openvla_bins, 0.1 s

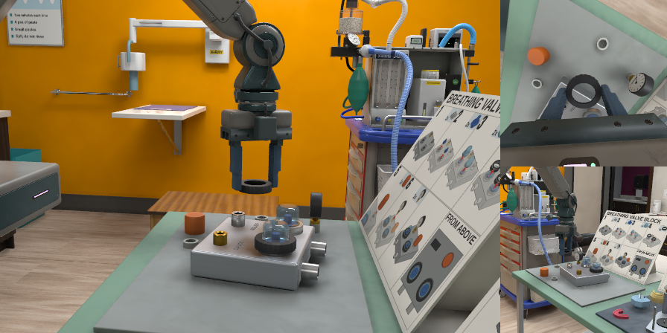R 9 25 812, -2 98 19, 92 -6 40, 57. Base. Camera 290, 3 -98 -20

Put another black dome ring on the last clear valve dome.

135 128 116 129 89 120 108 128 128 128
